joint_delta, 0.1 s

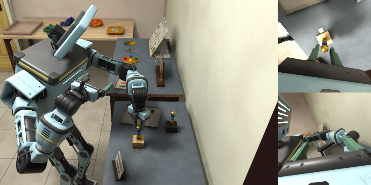R joints 77 45 -12 115 -55 67 -14, 411 -158 462, 5 100 -7, 99 -5 -14, 110. L joints 104 0 -75 63 -104 99 134, 554 -32 139, 0 -1 -100, 96 -29 0, 36. Torso joints 450. Base. Camera 900 -931 1014, -30 77 -56, 93 37 1

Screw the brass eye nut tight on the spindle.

L494499511502488507715500 B500500500
